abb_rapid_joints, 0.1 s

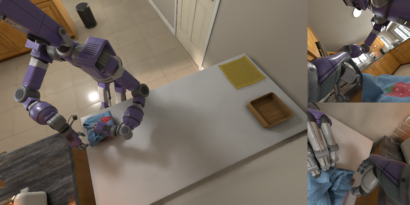R joints 91 6 -86 87 57 -67 43, 448 153 913, -21 -4 -98, 72 66 -19, 51, tips 15 14 124, 21 80 125, 4 80 125, -12 81 122. L joints 13 37 11 100 126 -83 -84, 355 200 959, 15 -78 -61, -10 60 -79, 0, tips 13 -41 125, 20 -54 126, 4 -46 125, -13 -47 122. Torso joints 469. Base. Camera 487 727 1833, -41 -24 -88, -35 93 -9
T_ROB_R: MoveAbsJ [90.8,6.3,-85.7,87.0,57.1,-66.7,42.5], vmax, fine, tool0;
T_ROB_R: g_MoveTo 51.2;
T_ROB_R: Set_thumb [15.0,13.7,124.2];
T_ROB_R: Set_index [21.0,79.7,125.4];
T_ROB_R: Set_middle [4.0,80.0,125.2];
T_ROB_R: Set_ring [-12.4,80.7,121.6];
T_ROB_L: MoveAbsJ [12.8,36.6,11.4,99.8,126.2,-83.0,-84.3], vmax, fine, tool0;
T_ROB_L: g_MoveTo 0.0;
T_ROB_L: Set_thumb [13.3,-40.6,124.7];
T_ROB_L: Set_index [20.2,-54.4,126.5];
T_ROB_L: Set_middle [4.3,-45.8,124.9];
T_ROB_L: Set_ring [-12.7,-47.2,121.7];
Set_torso [468.6];
Set_base [0.0,0.0,0.0];

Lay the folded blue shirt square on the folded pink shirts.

T_ROB_R: MoveAbsJ [90.7,5.2,-85.0,84.4,59.3,-66.7,41.4], vmax, fine, tool0;
T_ROB_R: g_MoveTo 52.3;
T_ROB_R: Set_thumb [15.0,13.4,124.2];
T_ROB_R: Set_index [21.0,80.4,125.4];
T_ROB_R: Set_middle [4.0,80.5,125.2];
T_ROB_R: Set_ring [-12.3,80.5,121.7];
T_ROB_L: MoveAbsJ [12.8,36.6,11.4,99.7,126.2,-83.1,-84.4], vmax, fine, tool0;
T_ROB_L: Set_thumb [16.8,-60.3,117.3];
T_ROB_L: Set_index [19.5,-40.6,121.3];
T_ROB_L: Set_middle [4.7,-42.1,122.9];
T_ROB_L: Set_ring [-12.7,-47.7,121.7];
Set_base [0.0,0.2,0.0];
